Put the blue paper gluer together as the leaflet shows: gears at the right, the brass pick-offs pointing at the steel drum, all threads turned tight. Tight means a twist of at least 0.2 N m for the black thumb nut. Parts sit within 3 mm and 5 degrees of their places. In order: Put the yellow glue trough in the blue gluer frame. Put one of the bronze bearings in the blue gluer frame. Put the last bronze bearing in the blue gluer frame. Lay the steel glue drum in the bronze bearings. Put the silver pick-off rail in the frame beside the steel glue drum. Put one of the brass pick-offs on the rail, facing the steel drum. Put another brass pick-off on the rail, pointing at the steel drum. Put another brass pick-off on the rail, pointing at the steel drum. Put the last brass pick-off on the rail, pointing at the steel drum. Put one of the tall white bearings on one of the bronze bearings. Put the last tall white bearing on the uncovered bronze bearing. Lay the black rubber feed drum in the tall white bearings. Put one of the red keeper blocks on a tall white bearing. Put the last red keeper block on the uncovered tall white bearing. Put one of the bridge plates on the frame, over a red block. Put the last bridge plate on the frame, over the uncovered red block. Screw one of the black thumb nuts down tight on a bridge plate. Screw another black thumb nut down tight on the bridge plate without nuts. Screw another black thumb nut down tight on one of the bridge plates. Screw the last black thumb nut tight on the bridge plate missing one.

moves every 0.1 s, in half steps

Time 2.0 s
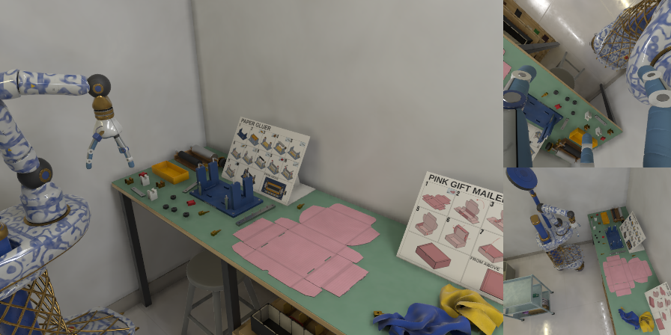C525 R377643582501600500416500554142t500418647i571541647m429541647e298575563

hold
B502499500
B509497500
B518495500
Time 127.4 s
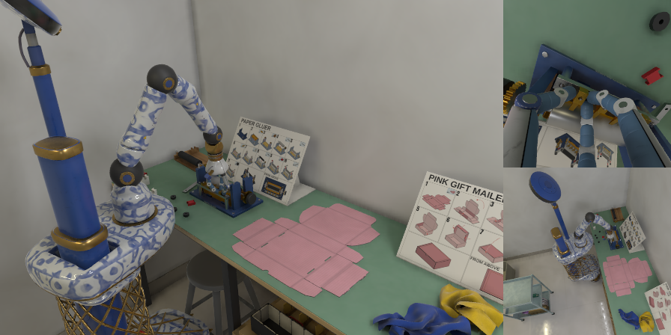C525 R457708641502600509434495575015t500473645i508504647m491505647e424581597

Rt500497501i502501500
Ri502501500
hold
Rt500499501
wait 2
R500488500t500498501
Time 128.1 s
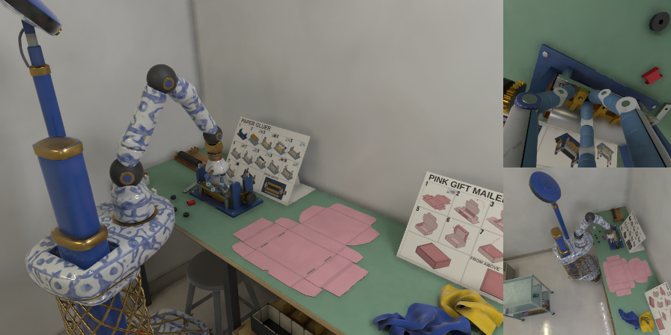C525 R457707641502600508434495575018t500472647i510506647m490505647e424581597

R502472501
R500452500t500499500
R499436502t500501500
R491432506
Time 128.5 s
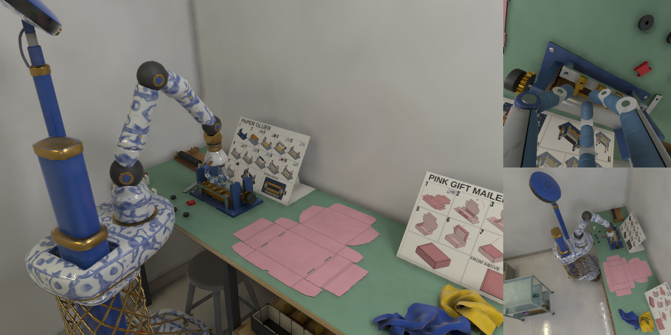C525 R457696641502600509434495575018t500471647i510506647m490505647e417578594

R479438509499500502500
R450464518
R420494529497498500500
R396518539496496502500
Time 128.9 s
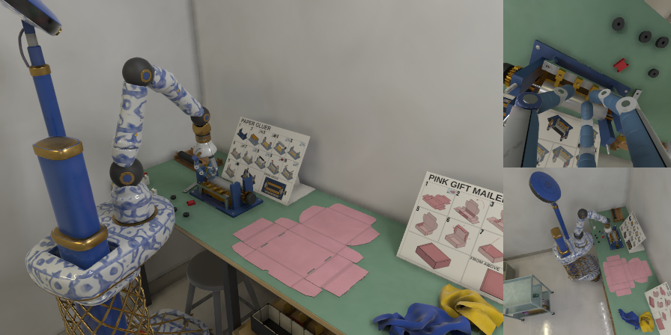C525 R444691646502600507433496575018t500472647i510506647m490505647e407574593

R382532544496498502500
R377538545496498502500
R377538545496498502500
R377538545496498502500
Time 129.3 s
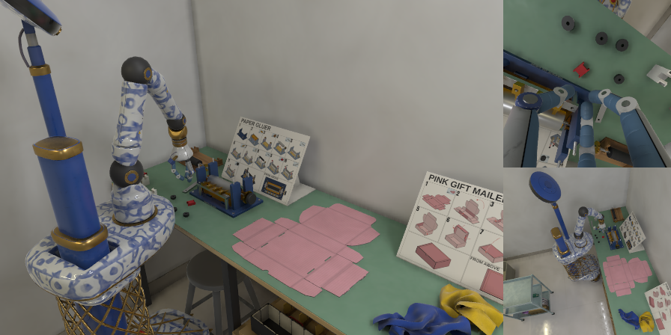C525 R418699656502600504432498574018t500472647i510506647m490505647e404575600

R376540546496498502500
R376540546496496502500
R377540545
R386540542499498502500
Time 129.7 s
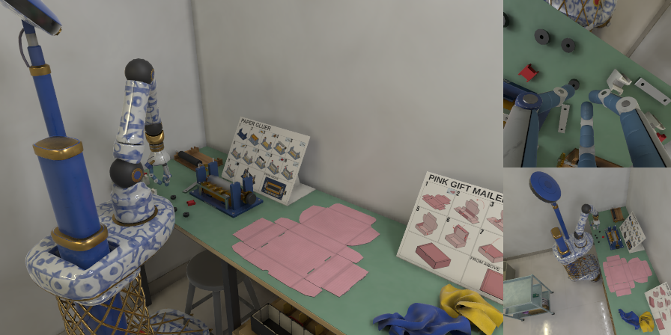C525 R392707665501600501431500572018t500472647i510506647m490505647e402579615

R399538538499498502500
R426530528499498502500
R457520516
R481510506
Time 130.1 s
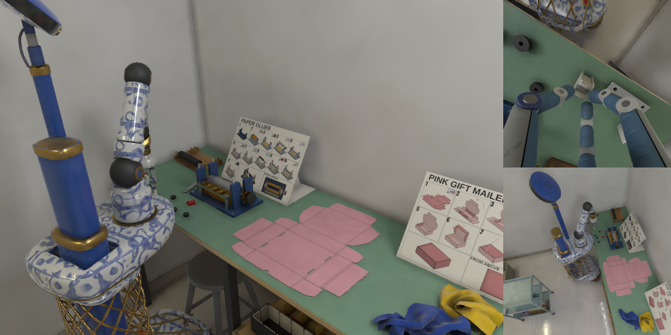C525 R378713671501600500430501572018t500472647i510506647m490505647e397584627

hold
hold
hold
Rt500491500i508505500m492505500
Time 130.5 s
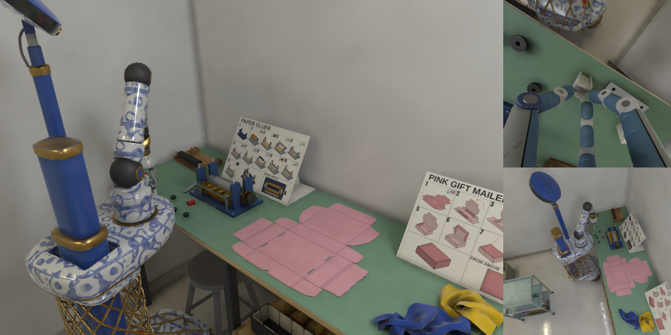C525 R377713671500600500430500572018t500472647i510506647m490506647e397585627

hold
hold
hold
hold
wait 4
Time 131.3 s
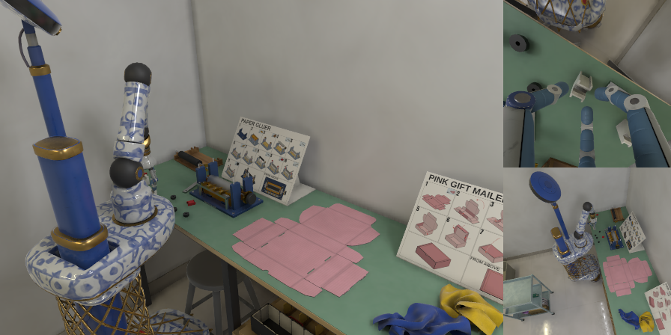C525 R378713671500600500430500572036t500463647i518510647m482510647e397585627

R500506503
R499514504499500502500
R499528502
R500536500
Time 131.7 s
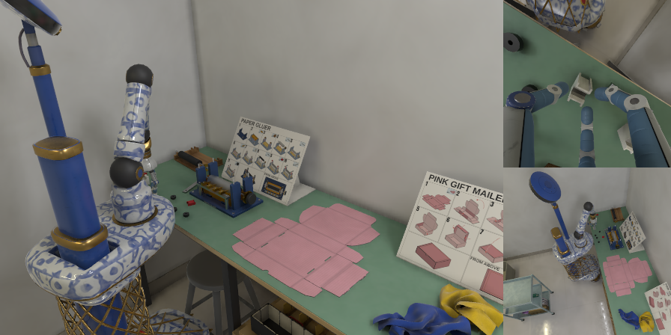C525 R377717671500600500430500572036t500463647i518510647m482510647e397587630

R500530500
R500516500
hold
hold
hold
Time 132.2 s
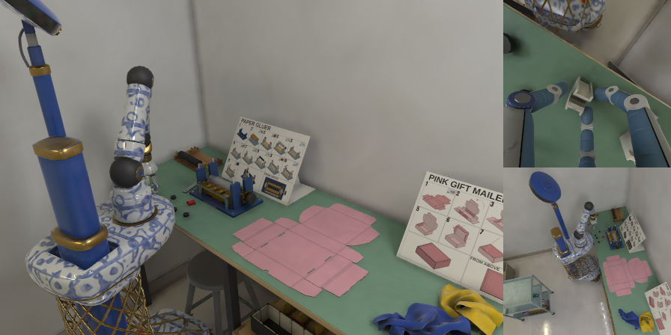C525 R377721671500600500430500572036t500463647i518510647m482510647e397589634

Rt500506500i498498501m503499501
hold
Rt500506499i498498500
Rt500504499i497499500m502498500
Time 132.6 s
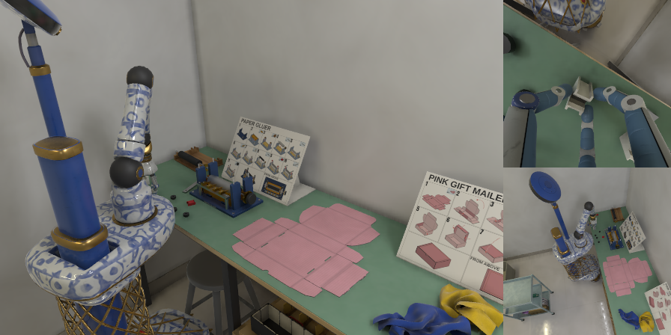C525 R377721671500600500430500572029t500469647i516509648m485509648e397589634

Rt500503500i497499500m502498500
Ri497499500m503498500
Rt500502500i497498500m503498500
Rt500504500i497498500
Rt500505499m503497499
Rt500505499i497497500m504497499
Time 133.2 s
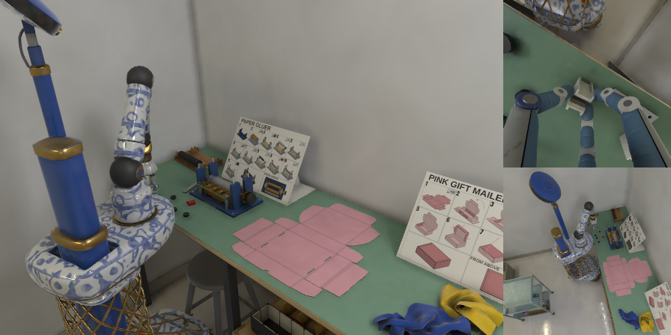C525 R377721671500600500430500572023t500472647i512508649m487508649e397589634

Rt500505498i496496499m504496498
Rt500504498i495495497m505495497
R502498501i496494497
R508490499
R519476494
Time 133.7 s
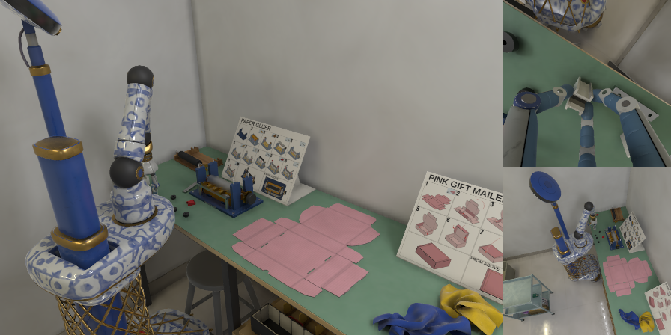C525 R378720671500600500430500572021t500470647i511506648m489507647e397588633

R545460485
R574448479
R600444474
R615442470
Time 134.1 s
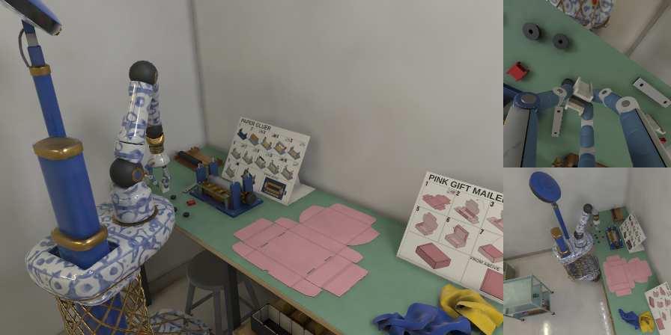C525 R396708666500600500430500572021t500470647i511506648m489506647e404582620

R622442467500502500500
R623444465
R623446465
R625448467
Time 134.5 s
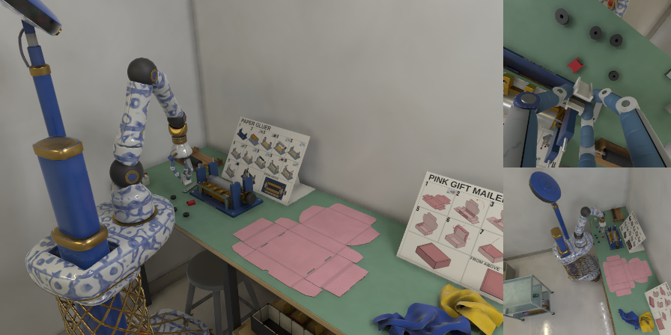C525 R423696658500600501431499572021t500470647i511506648m489506647e408577604

R628450466
R629452465500502500500
R631456466
R629458465
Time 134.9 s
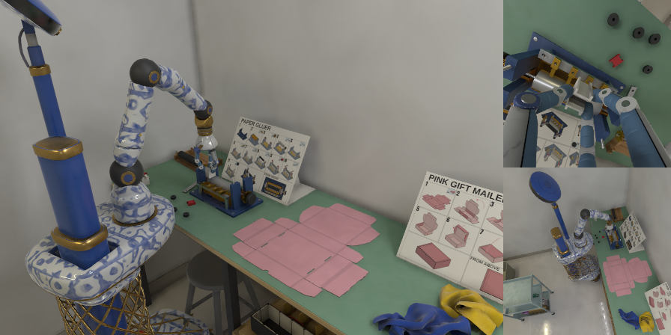C525 R447687651499600501431499573021t500470647i511506648m489506647e411576597

R628464466
R622474467e554520487
R603496473500502497500
R577516479
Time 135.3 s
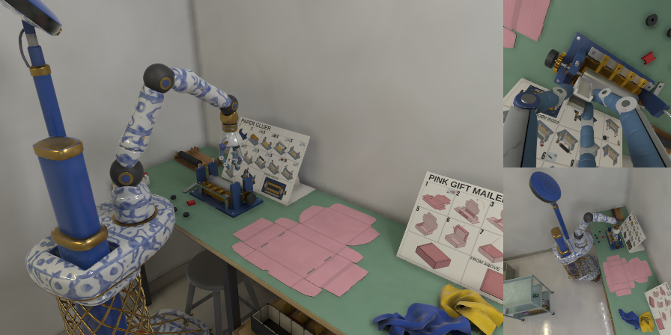C525 R474682644499600501432499573021t500470647i511506648m489506647e422580594

R543526489
R515526496
R503516500
hold
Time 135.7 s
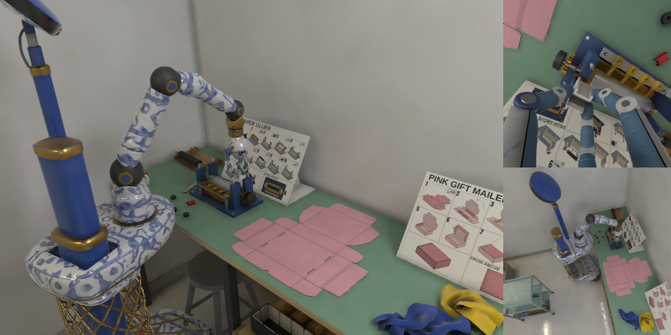C525 R478687642500600500432499573021t500470647i511506648m489506647e427583595

hold
hold
R500502500496500499500
R501504498491500499500
R500506500
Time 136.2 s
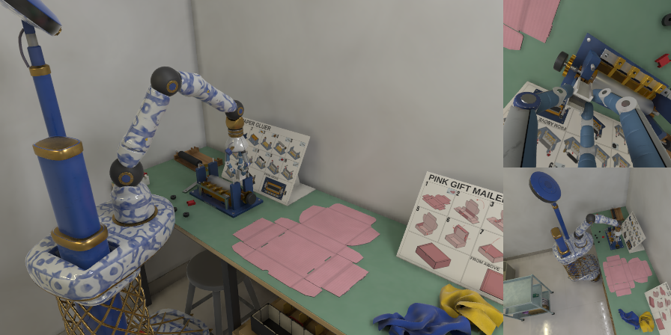C525 R478687642500600497432502573021t500470647i511506648m489506647e427583596

R500508500
R500510500
R500514500
R500520500
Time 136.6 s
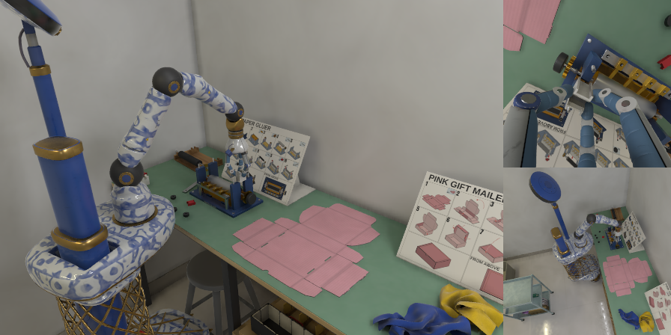C525 R478689642500600496432503573021t500470647i511506648m489506647e428584597

R500526500
R500530500
R498532499
R498532499
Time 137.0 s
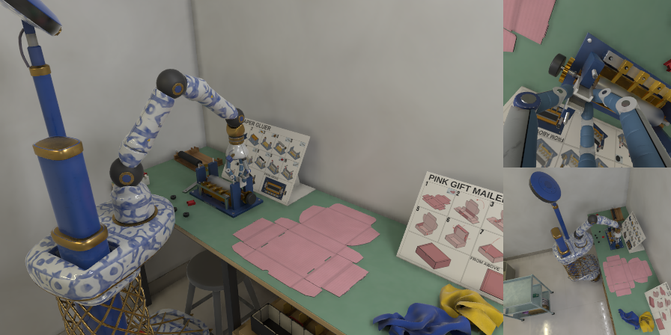C525 R478696642500600496432503573021t500470647i511506648m489506647e431586598

R500532500
R500530500
R500526500
R498514499
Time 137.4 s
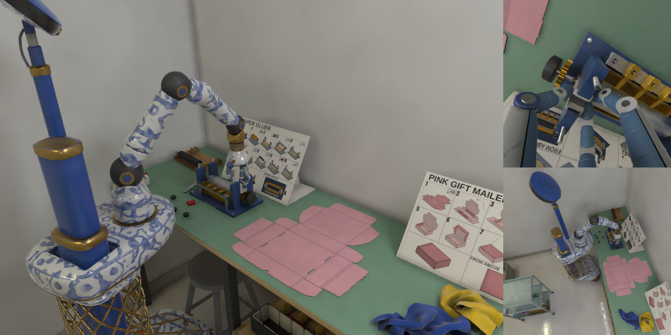C525 R478702642500600497432503573021t500470647i511506648m489506647e434588599

hold
hold
Rt500495500i503501500m497501500
Rt500496499
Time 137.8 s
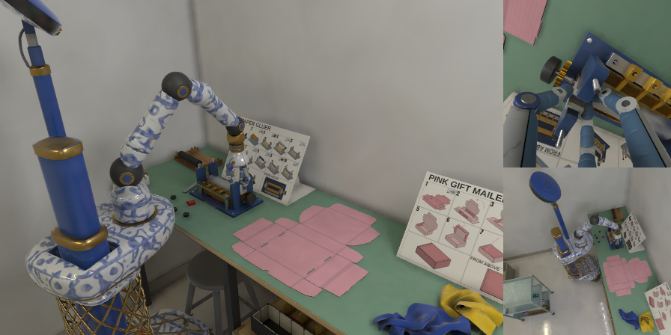C525 R478703642500600497432503573022t500469647i511506648m489506647e434588599

hold
Rt500495500i502502500m498502500
Rt500495501i502502500m498502500
Ri502502500m498502500
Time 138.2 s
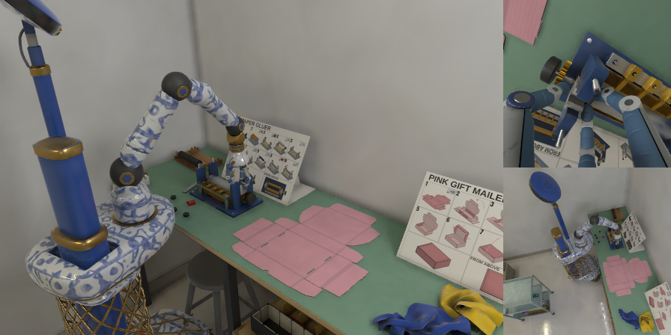C525 R478703642500600497432503573030t500463647i514508648m486508647e434588599

Rt500499500i502502500m497501500
Ri502502500m497501500
Ri503502500
Rm498501500
Ri502501499
hold
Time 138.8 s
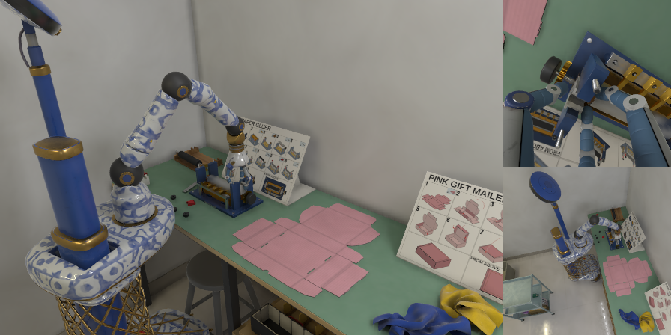C525 R478703642500600497432503573037t500462647i518511647m482510647e434588599

R500498500i500500499
R500488500
R502474501
R502454501
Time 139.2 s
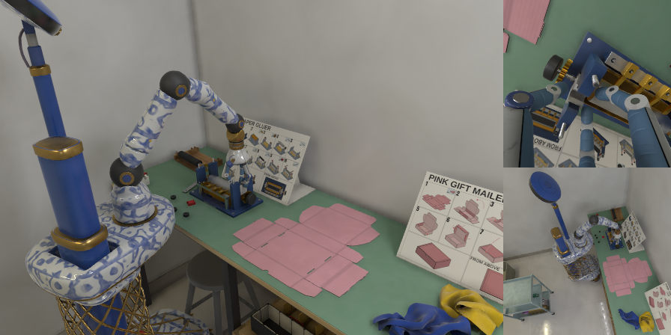C525 R478699642500600497432503573037t500462647i518511647m482510647e433587599

R499438502498502499500
R484436508498514499500
R466446517500528500500
R435464532500552500500
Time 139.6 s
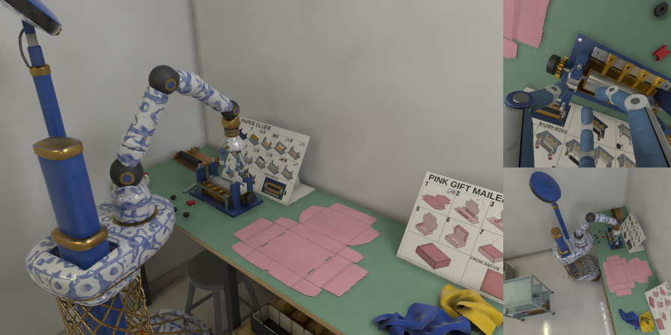C525 R473687645501600496444504583037t500462647i518511647m482510647e425582598

R410480546501574498500
R393492556501588498500
R385498560501594498500
R384500559501596498500
